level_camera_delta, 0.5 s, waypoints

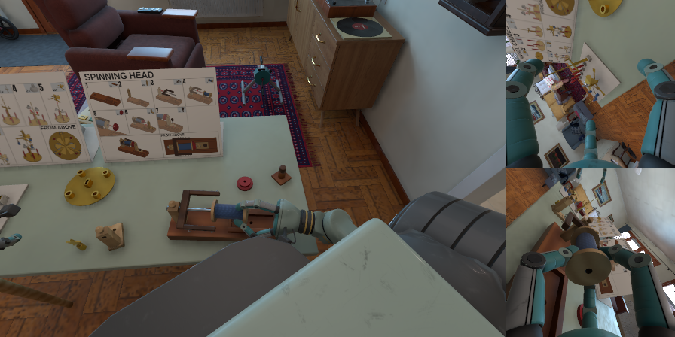R -31 554 293, -98 -3 17, 16 -50 85, 31, tips 0 -27 146, 19 9 145, -21 10 145. L -568 451 216, -53 64 55, 66 72 -20, 138, tips 0 77 147, 67 -38 146, -67 -38 147. Base. Head -32 52. Camera 1429, 0 79 61, 100 0 0

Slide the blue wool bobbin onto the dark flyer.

R452509504500500506485t500515495i494492497m508489495 L500500500500500500501t500501500i499500501m500500500 B500500501
